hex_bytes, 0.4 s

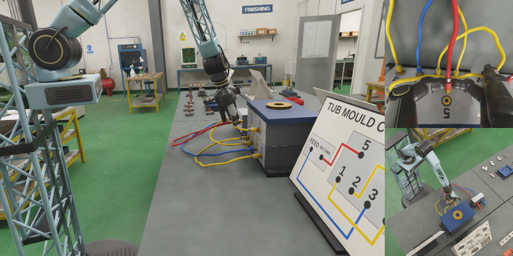R 173 312 1051, 29 95 6, -8 -4 100, 9, tips 0 -19 156, 30 90 180, 0 14 159, -30 94 177. Camera 457, -2 30 95, 100 5 0

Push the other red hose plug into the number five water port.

7F57F780E801800802FFF800800800800800800800800800800800800
